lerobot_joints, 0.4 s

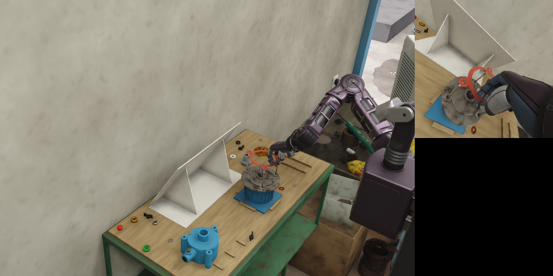R joints 122 29 -123 127 61 -71 112, 468 -58 218, 6 -1 -100, 99 -12 6, 6, tips 12 31 104, 20 50 105, 5 50 105, -9 35 47, -18 35 43. Torso joints 740. Base. Camera -137 1255 1238, 49 -68 -54, -80 -60 5
{"j1.pos": 122.0, "j2.pos": 28.5, "j3.pos": -122.6, "j4.pos": 127.3, "j5.pos": 61.1, "j6.pos": -71.0, "j7.pos": 111.9, "grip.pos": 7, "thumb_x.pos": 12.4, "thumb_y.pos": 31.4, "thumb_z.pos": 104.0, "index_x.pos": 19.6, "index_y.pos": 49.6, "index_z.pos": 104.8, "middle_x.pos": 5.0, "middle_y.pos": 49.7, "middle_z.pos": 104.7, "ring_x.pos": -8.9, "ring_y.pos": 35.3, "ring_z.pos": 47.3, "little_x.pos": -18.5, "little_y.pos": 35.3, "little_z.pos": 42.5, "t1.pos": 739.8, "forward.pos": 0.0, "left.pos": 0.0, "turn_left.pos": 0.0}

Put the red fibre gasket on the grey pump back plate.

{"j1.pos": 117.6, "j2.pos": 27.9, "j3.pos": -124.2, "j4.pos": 127.5, "j5.pos": 55.6, "j6.pos": -71.6, "j7.pos": 115.1, "grip.pos": 0, "thumb_x.pos": 14.2, "thumb_y.pos": 46.3, "thumb_z.pos": 98.5, "index_x.pos": 19.0, "index_y.pos": 42.1, "index_z.pos": 102.3, "middle_x.pos": 4.8, "middle_y.pos": 42.6, "middle_z.pos": 101.2, "ring_x.pos": -8.6, "ring_y.pos": 35.0, "ring_z.pos": 47.7, "little_x.pos": -18.2, "little_y.pos": 35.3, "little_z.pos": 42.3, "t1.pos": 739.8, "forward.pos": 0.0, "left.pos": 0.0, "turn_left.pos": 0.0}
